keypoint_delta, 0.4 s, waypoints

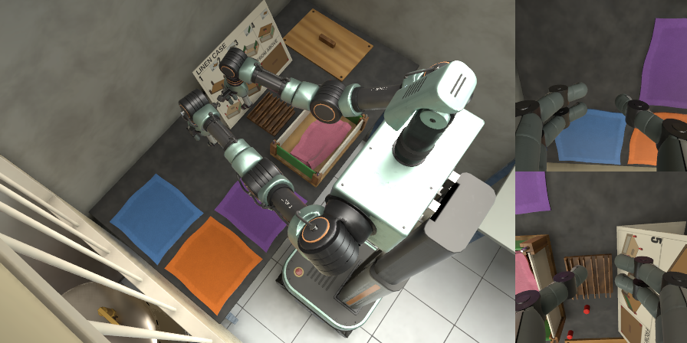R -100 1329 801, -1 100 1, -78 -1 63, 28, tips 0 -23 145, 12 22 146, -12 22 147. L -212 1330 661, -1 100 2, 78 2 -63, 28, tips 0 23 145, 12 -22 146, -12 -22 146. Base. Camera 2368, -2 93 38, 100 2 0

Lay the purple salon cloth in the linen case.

R503500502504500497497499503t500500500i500501500m500500500 L504499503502500496494500502t500500500i500499500m500500500 B441523501
